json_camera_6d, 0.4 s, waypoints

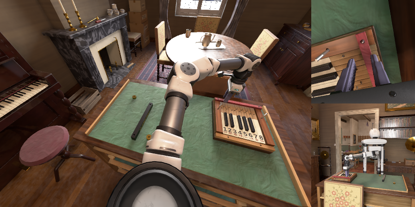R 416 -31 671, -2 69 72, 36 -67 65, 29. Base. Head -1 47. Camera 573, 0 -68 -74
{"arm": {"position": [0.416, -0.031, 0.671], "rotation": [-0.932, -0.273, 0.240, 0.363, -0.665, 0.652], "gripper": 0.029}, "base": [0.000, 0.000, 0.000], "head": [-0.018, 0.829]}

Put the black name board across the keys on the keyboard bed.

{"arm": {"position": [0.287, -0.021, 0.662], "rotation": [-0.706, -0.520, 0.481, 0.708, -0.500, 0.499], "gripper": 0.030}, "base": [0.000, 0.000, 0.000], "head": [-0.015, 0.827]}
